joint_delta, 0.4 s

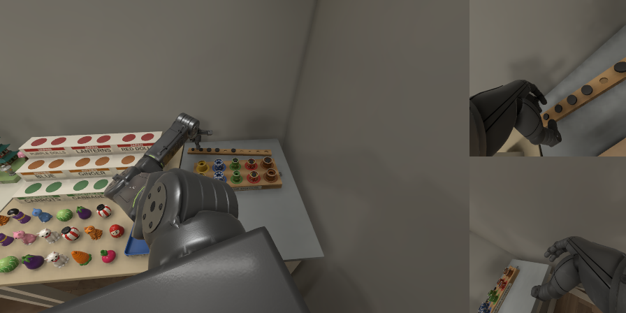R joints -5 50 -47 136 15 -18 111, 308 -3 148, -8 99 -14, 97 4 -25, 55, tips 12 6 104, 20 73 106, 6 73 105, -9 34 55, -18 32 50. L joints -42 41 64 86 38 -63 30, 156 746 76, 0 -1 -100, -28 -96 1, 19, tips 14 -18 90, 14 -62 91, 6 -37 62, -9 -34 56, -18 -33 50. Torso joints 752. Base. Head 69 44. Camera 80 78 627, 26 67 -69, 93 -36 0

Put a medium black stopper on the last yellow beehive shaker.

R500501500499500501500500t500500500i500500500m500499500r500500499l500500500 L571539428344494599461501t500500500i500500501m500500499r500500500l500500500 B500500500
